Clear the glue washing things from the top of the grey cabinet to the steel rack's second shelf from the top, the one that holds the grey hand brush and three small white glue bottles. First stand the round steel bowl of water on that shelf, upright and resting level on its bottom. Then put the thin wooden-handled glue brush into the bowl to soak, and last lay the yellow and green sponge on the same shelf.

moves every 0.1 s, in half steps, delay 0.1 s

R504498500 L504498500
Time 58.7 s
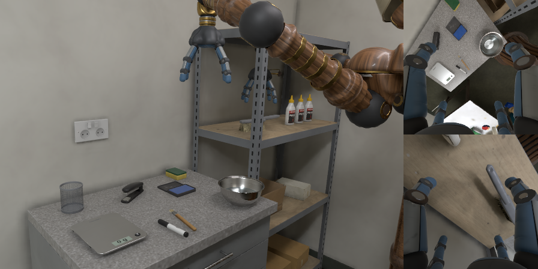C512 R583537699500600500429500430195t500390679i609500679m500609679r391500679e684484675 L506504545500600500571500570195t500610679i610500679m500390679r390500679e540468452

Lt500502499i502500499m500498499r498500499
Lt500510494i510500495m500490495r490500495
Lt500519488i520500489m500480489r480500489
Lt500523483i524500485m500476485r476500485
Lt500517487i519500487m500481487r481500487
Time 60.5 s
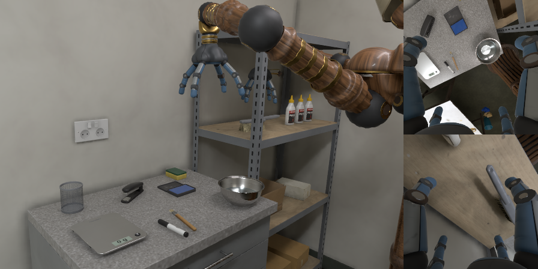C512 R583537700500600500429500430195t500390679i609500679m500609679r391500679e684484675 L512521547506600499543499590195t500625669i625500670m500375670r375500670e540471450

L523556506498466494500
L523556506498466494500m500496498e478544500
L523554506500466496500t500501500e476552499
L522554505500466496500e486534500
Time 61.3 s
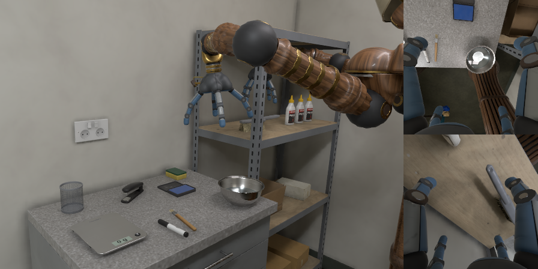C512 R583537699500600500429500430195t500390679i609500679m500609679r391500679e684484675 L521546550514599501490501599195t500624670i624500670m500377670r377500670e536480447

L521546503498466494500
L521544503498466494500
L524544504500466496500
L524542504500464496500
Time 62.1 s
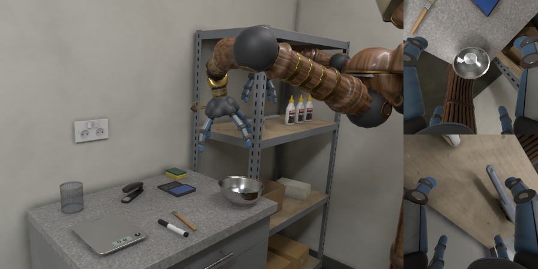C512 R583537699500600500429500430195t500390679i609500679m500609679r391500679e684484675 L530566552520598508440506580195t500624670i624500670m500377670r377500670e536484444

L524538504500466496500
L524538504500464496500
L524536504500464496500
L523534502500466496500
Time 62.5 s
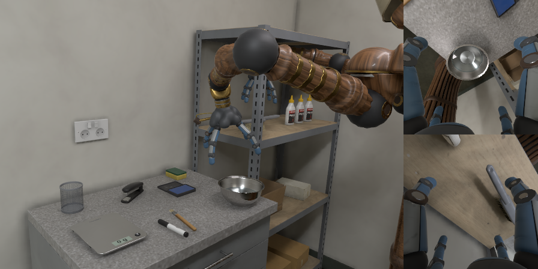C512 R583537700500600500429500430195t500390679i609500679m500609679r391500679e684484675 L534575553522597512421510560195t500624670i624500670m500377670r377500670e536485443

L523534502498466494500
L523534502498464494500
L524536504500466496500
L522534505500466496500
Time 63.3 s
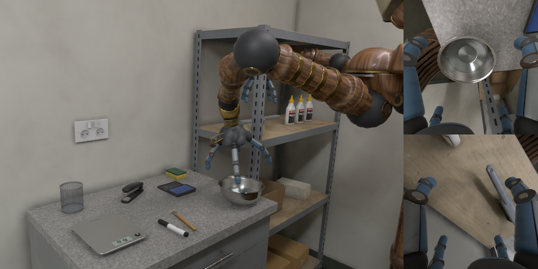C512 R583537699500600500429500430195t500390679i609500679m500609679r391500679e684484675 L543592555521595521402519510195t500624670i624500670m500377670r376500670e536485443

L517522501500478496500e490538495
L510512501499486498500e493520500
hold
hold
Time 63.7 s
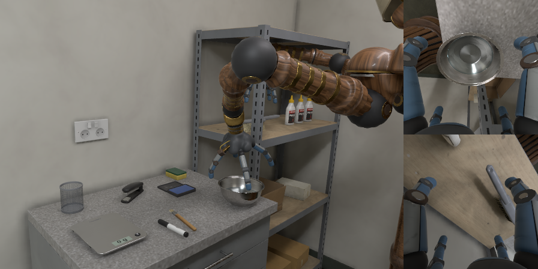C512 R583537699500600500429500430195t500390679i609500679m500609679r391500679e684484675 L546597555520595524403522492195t500624670i624500670m500377670r376500670e535490442

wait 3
L504498500
hold
hold
Lm500499500
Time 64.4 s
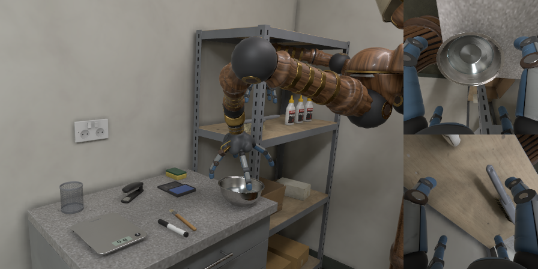C512 R583537700500600500429500430195t500390679i609500679m500609679r391500679e684484674 L546597555520595524403522492195t500624670i624500670m500377670r376500670e535490442

L503504501t500502499i502500499m500498499r498500499
L503516501
L503532501m500499499r498500499
L501546502
L502554503
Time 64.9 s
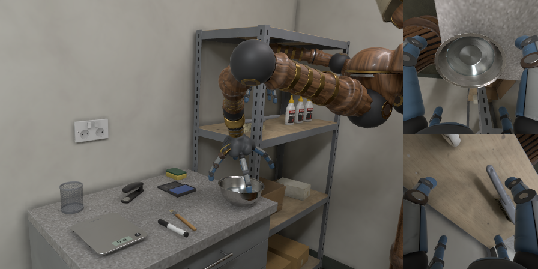C512 R583537700500600500429500430195t500390679i609500679m500609679r391500679e684484674 L546601555520595524403522492195t500626669i625500669m500375669r375500669e534492443

L502556503501498502500
L503552501
L504544500
L502532499
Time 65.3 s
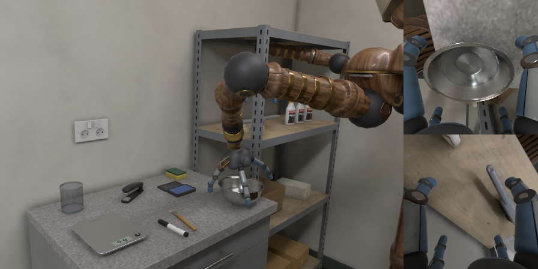C512 R583537700500600500429500430195t500390679i609500679m500609679r391500679e684484674 L546613556520595524403522492195t500626669i625500669m500375669r375500669e531500445

L502520499
L503508501
hold
hold
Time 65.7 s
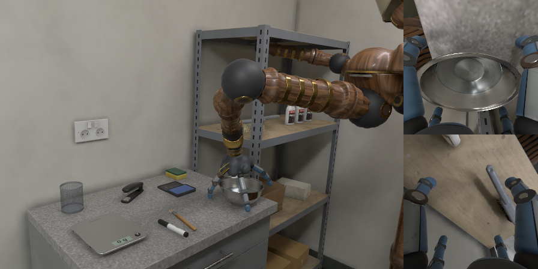C512 R583537699500600500429500430195t500390679i609500679m500609679r391500679e684484674 L546619556519595524403522492195t500626669i625500669m500375669r375500669e530503446

Lt500495503i497500502m500503502r504500502
Lt500490507i491500506m500509506r509500506
Lt500487508i487500508m500512508r512500508
Lt500489506i488500507m500512507r511500507
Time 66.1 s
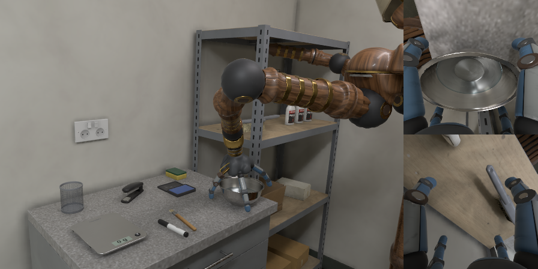C512 R583537700500600500429500430195t500390679i609500679m500609679r391500679e684484674 L546619556519595524403522492195t500619674i620500673m500379672r380500672e530503446

Lt500491504i488500505m500512505r512500505
Lt500506497i501500500m500512503r512500503
Lm500510501r510500501
Lm500501500r511500500
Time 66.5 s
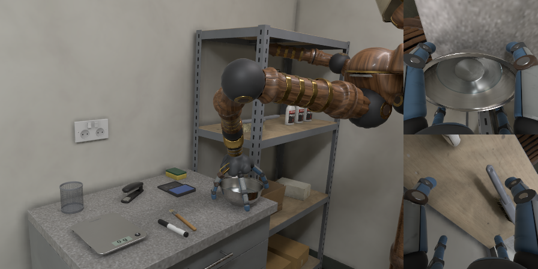C512 R583537699500600500429500430195t500390679i609500679m500609679r391500679e684484674 L546619556519595524403522492195t500614676i612500677m500393678r395500679e530503446

Lt500503498m500499501r508500500
Lt500486505i486500505m500515504r512500503
Lt500476508i470500508m500532505r525500505
Lt500471509i459500509m500544505r537500505
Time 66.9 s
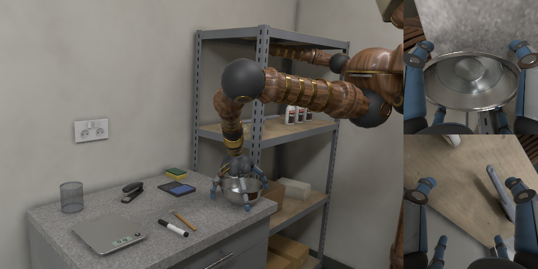C512 R583537700500600500429500430195t500390679i609500679m500609679r391500679e684484674 L547619556519595524403522492195t500611677i611501677m500396679r401501679e530503447

Lt500480505m500540504r538498504
L502500499t500486503i469498506r540497503
L502498499i471498506r537496504
L502490499i472498506
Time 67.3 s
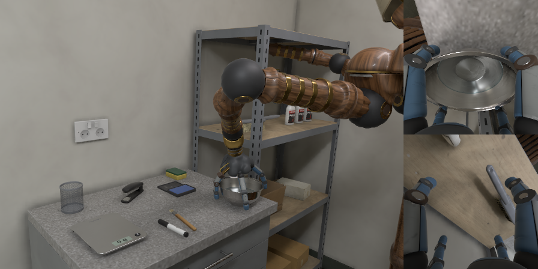C512 R583537700500600500429500430195t500390679i609500679m500609679r391500679e684484674 L546618556519595524403522492181t500600680i602501679m499399679r401502679e530503446

L498478497i472497506
L495458496
L494444494t499487503r537494504
L497448495
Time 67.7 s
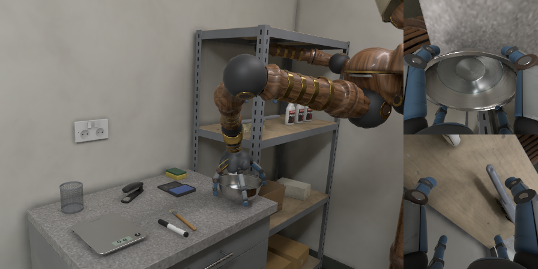C512 R583537699500600500429500430195t500390679i609500679m500609679r391500679e684484674 L545613555519595524403522491181t500600680i602501679m499399679r401502679e531500445

L498462497
R503500501 Lt499487503i473496506m500540504r538494504
L500492500
hold
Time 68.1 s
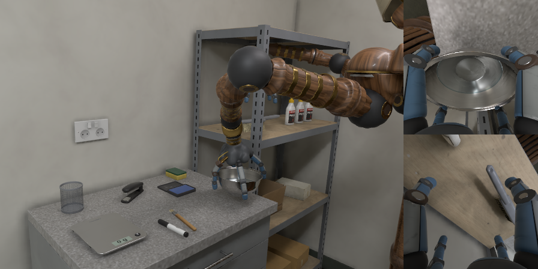C512 R583537700500600500429500430195t500390679i609500679m500609679r391500679e684484674 L544607555519595524403522492181t500600680i602501679m499399679r401502679e533495443

Lt499487503i473496506m499540504r538493504
R506498498 L503494501t499488503r538492504
L500490504t498488503
L495484510t498488503
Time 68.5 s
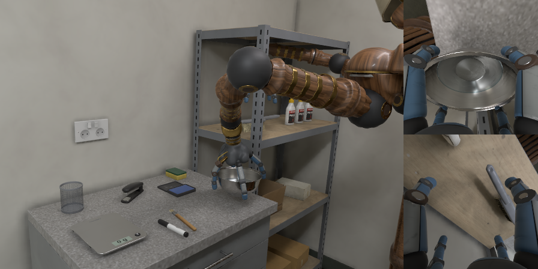C512 R583537699500600500429500430195t500390679i609500679m500609679r391500679e684484675 L544607555519595524403522492182t500600680i602500679m498399679r401502679e533496443

L487474520500498500500t498488503i473496506
L480464532500496500500t498488503r538492504
L470452546500494500500t498489503i474496506
L465442556500492500500t498489503
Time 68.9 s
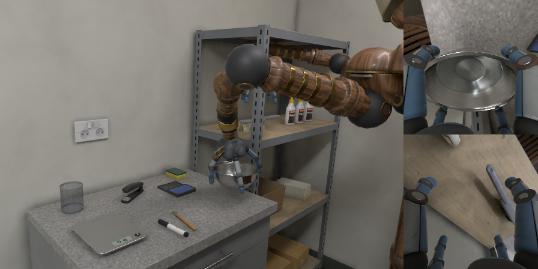C512 R583537699500600500429500430195t500390679i609500679m500609679r391500679e684484675 L540602560519595525403522490182t500600680i602500679m498399679r400501679e532494446

L462436563501492502500t498489503
L462434567501492502500t498489503m499541504r539491504e483490559
L463432572500492500500t498489503i475496506
L466432572500492500500t498489503
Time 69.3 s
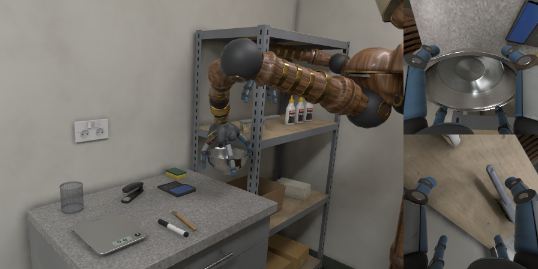C512 R583537700500600500429500430195t500390679i609500679m500609679r391500679e684484675 L531589575517595526404522484182t500601680i602500679m498399679r400501679e530490456

L470432574501492502500t497489503
L475434578501492502500t497489503
L478436581501492502500t497490503i475495506
L481436581501492502500t497490503
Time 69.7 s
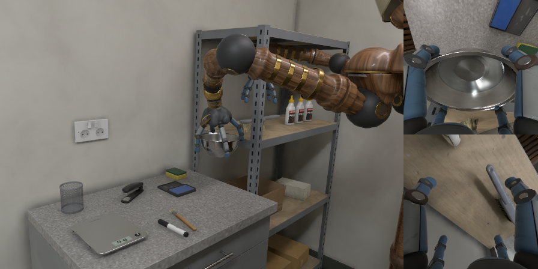C512 R583537699500600500429500430195t500390679i609500679m500609679r391500679e684484675 L524575592516595527405522478182t500601680i602500679m498399679r401501679e527486470

L484436579501492502500t497490503r539490504
L487436582501492502500t497490503i476496506e495496584
L491438585501492502500t497490503e489520583
L493442585501492502500t497490502e493520585
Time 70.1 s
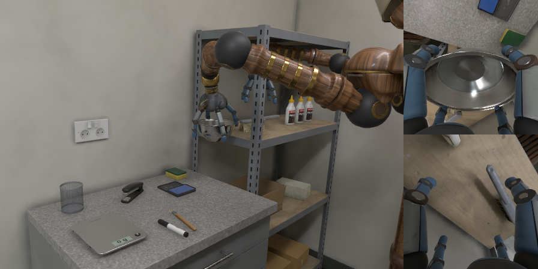C512 R583537700500600500429500430195t500390679i609500679m500609679r391500679e684484675 L520562610514595527407522472183t500602680i603500679m499399679r401501679e527482486

L502448584501494502500t497490502m499542504
L511452583501496502500t497490502i476495506
L524458582t497491502r539490503
L531464580501498502500t497491502
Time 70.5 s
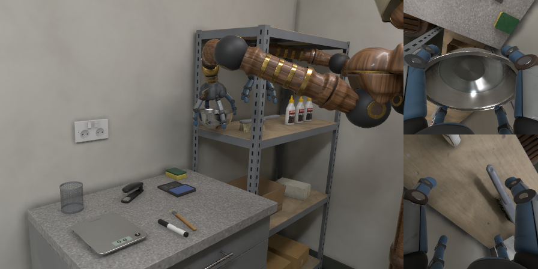C512 R583537700500600500429500430195t500390679i609500679m500609679r391500679e684484675 L520553629513595528408522468182t500601680i603500679m499399679r401501679e527483503

L536468577t497492502
L538472573t496492502
L535478568t496492502
L529484563t496492502i477495505
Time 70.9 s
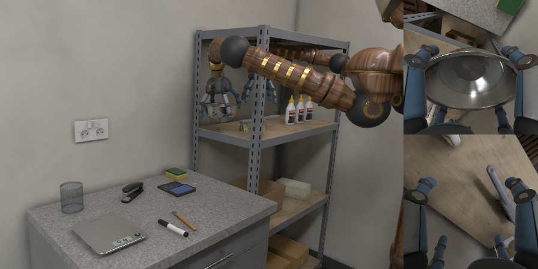C512 R583537700500600500429500430195t500390679i609500679m500609679r391500679e684484675 L528547646513595528408522468182t500601680i603500679m499399679r401501679e532481520

L519496555t496492502r539489503
L508508549t496492502
L498518544t496492502m498542504
L493526540t496492502i478494506
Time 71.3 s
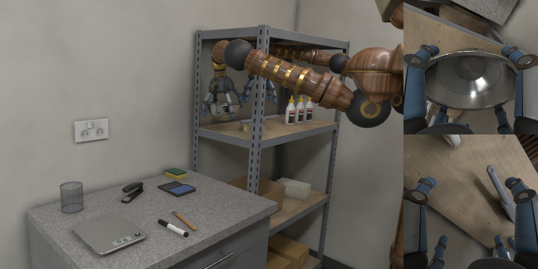C512 R584537700500600500429500430195t500390679i609500679m500609679r391500679e684484675 L531548658513595528408522468182t500601680i603500679m499399679r401501679e536483533

L494534528t496492502
L500536514t496493502
L501534502t496493502
L503528498t496493502m497543504
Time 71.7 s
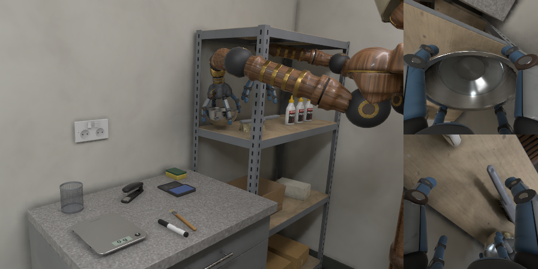C512 R584537700500600500429500430195t500390679i609500679m500609679r391500679e684484675 L530557665513595528408522468182t500601680i604500679m499399679r401501679e537489541

L502520496t496493502
L502514496t496493502
L501504497t496493502r539489503
L501500497t497493502
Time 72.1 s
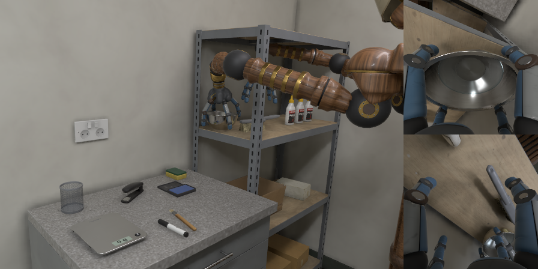C512 R584537700500600500429500430195t500390679i609500679m500609679r391500679e684484675 L530562665513595528408522468182t500601680i604500679m499399679r401501679e537492541

Lt497493502
Lt497493502
L501504497t497495502i483496505m498532505r530492504
Lt499498501i494499502m499511503r510497503
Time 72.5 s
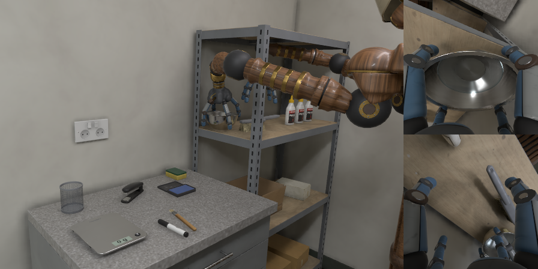C512 R584537700500600500429500430195t500390679i609500679m500609679r391500679e684484675 L530562665513595528408522468182t500602680i604500679m499399679r401501679e537492541

Lt500501500i501500500m500500501r500500501
Li501500500m500500501r499500500
Lt500501500i501500501m500500501
Lt500502500i501500501m500501501r500500501
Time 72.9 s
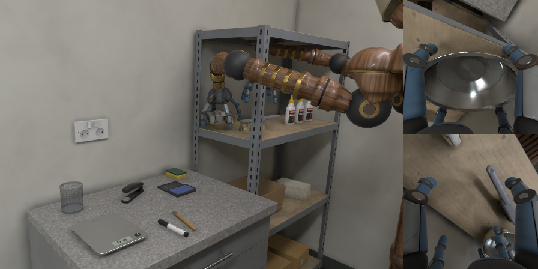C512 R584537700500600500429500430195t500390679i609500679m500609679r391500679e684484675 L530562665513595528408522468189t500604680i607500678m499394679r397501679e537492541

Lt500505500i504500500m500498501r495500501
Lt500510497i507500498m501492498r489499498
Lt500510496i507500497m501492497r489499497
Lt500508496r495499497
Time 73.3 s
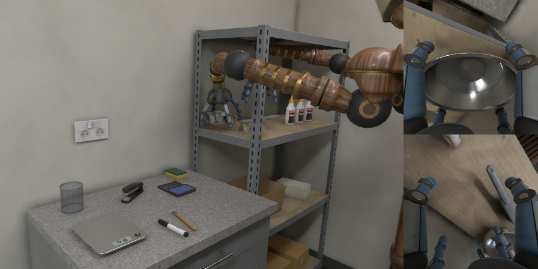C512 R584537700500600500429500430195t500390679i609500679m500609679r391500679e684484675 L530562665513595528408522468195t500612678i615500677m499389678r389500678e537492541

Lt500503499m501498499r499500499
Lt500498501
Lm500501500
Lt500497501i499500500
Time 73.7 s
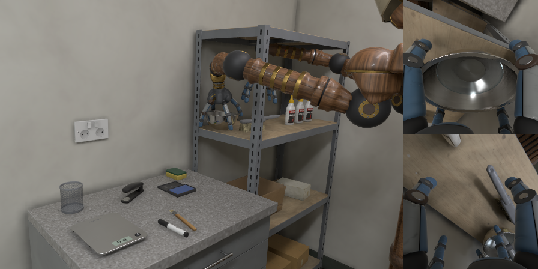C512 R584537700500600500429500430195t500390679i609500679m500609679r391500679e684484675 L530562665513595528408522468195t500616676i618500675m500385676r386500677e537492541

L503496498t500498501i498500501
L502490492t500498501i498500501
L499480484t500499500i497500501m500501500r502500501
L494460476t500496501i492500503m500506503r507500503
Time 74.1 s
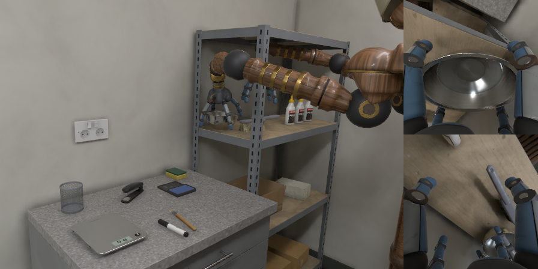C512 R584537700500600500429500430195t500390679i609500679m500609679r391500679e684484675 L530561664513595528408522468195t500614677i616500675m500386676r386500677e536492540

L490442470t500501500i498500501m500499500r499500500
L487434468t500501500m500498500r498500499
L484438468
L483456463
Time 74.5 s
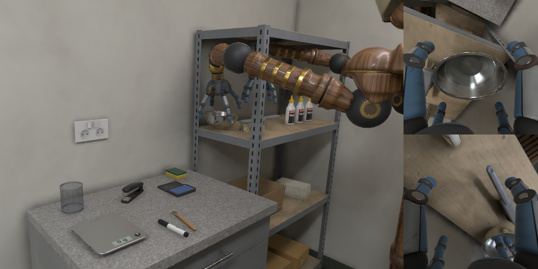C512 R584537700500600500429500430195t500390679i609500679m500609679r391500679e684484675 L527549658512595528408521468195t500613677i613500677m500387677r387500677e536486535

L481478453
L478500436
L474512424
L476520411
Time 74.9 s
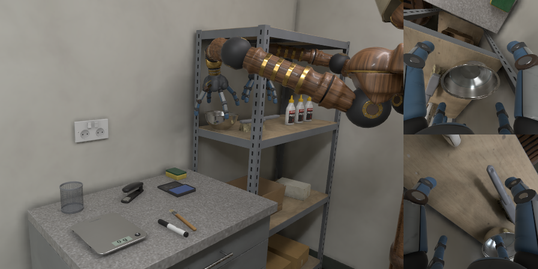C512 R584537700500600500429500430195t500390679i609500679m500609679r391500679e684484675 L522546647512595528408521468195t500613677i613500677m500386677r386500677e533482525

L479524402
L487524399
L494524399
L500526400
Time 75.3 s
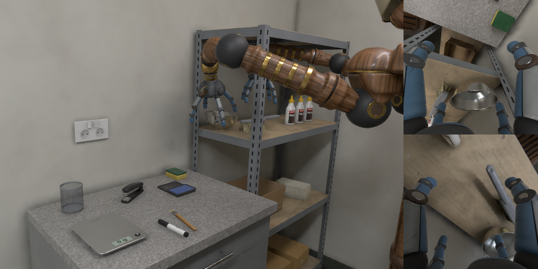C512 R583537700500600500429500430195t500390679i609500679m500609679r391500679e684484675 L518552626512595529408521468195t500613677i613500677m500386677r386500677e528482505

L502526401
L505522411
L506518425
L505512449
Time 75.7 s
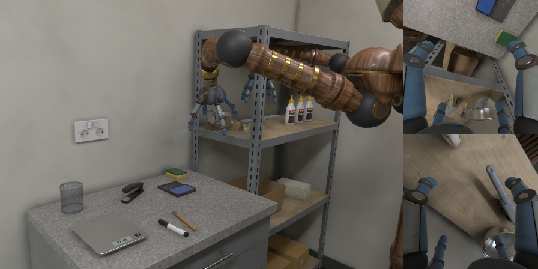C512 R583537699500600500429500430195t500390679i609500679m500609679r391500679e684484675 L518557606512595529408521468195t500613677i613500677m500386677r386500677e527481484

L504506469
L503502486
L502500496
hold
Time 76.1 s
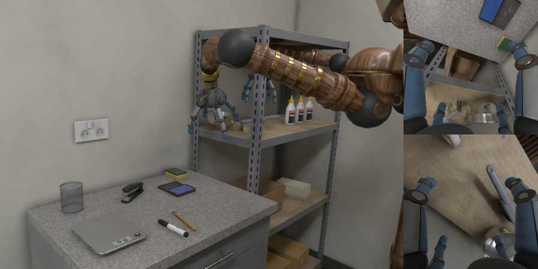C512 R583537700500600500429500430195t500390679i609500679m500609679r391500679e684484675 L518559600512595529408522468195t500613677i613500677m500386677r386500677e528482477

hold
hold
Li506500498m500501500r495500498
Lt500498501i516500492m500502501r487500494
Lt500497501i524500487m500503501r477500488
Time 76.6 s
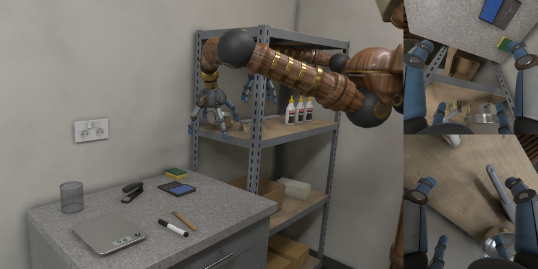C512 R583537699500600500429500430195t500390679i609500679m500609679r391500679e684484675 L518559600513595528408522468195t500613677i617500676m500387677r384500676e528482477

Lt500497502i525500484m500503502r475500485
Lt500498501i518500488r481500487
Lm500502501r490500492
hold
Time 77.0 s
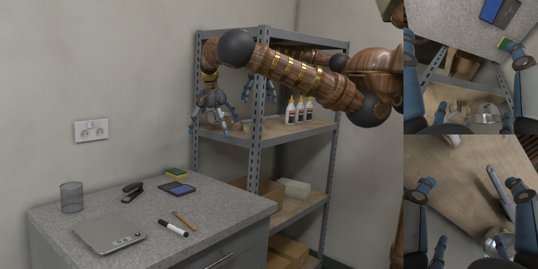C512 R583537700500600500429500430195t500390679i609500679m500609679r391500679e684484675 L518559600513595528408522468195t500610679i644500659m500389679r357500660e528482477

hold
L501502487t500497500m500503500r499500499
L498508475498498501500t500492500m500508500
L494518454497496502500t500488500m500511500e499510477
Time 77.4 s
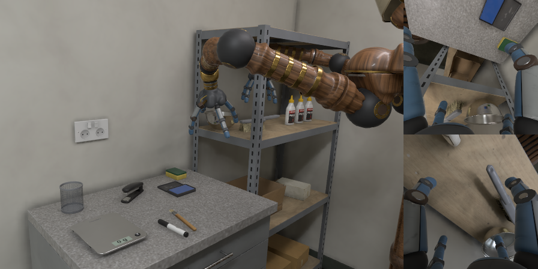C512 R583537700500600500429500430195t500390679i609500679m500609679r391500679e684484675 L518559599512595528408522468195t500608679i646500658m500393679r355500659e528482476

L490526433494496502500t500490500m500511500
L483534415492494503500t500492500m500511500
L482538407492494503500t500494500m500511500
L483540404492494503500t500495500m500511500
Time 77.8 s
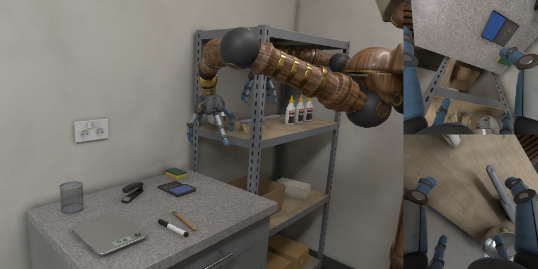C512 R583537699500600500429500430195t500390679i609500679m500609679r391500679e684484675 L514566583510597524409518463168t500594679i646500658m500407679r356500659e529482466

L483542404489494502500t500494500m500511500
L483540404489494502500t500493500m500511500
L483540404491494504500t500492500m500511500
L483540404491494504500t500492500m500511500
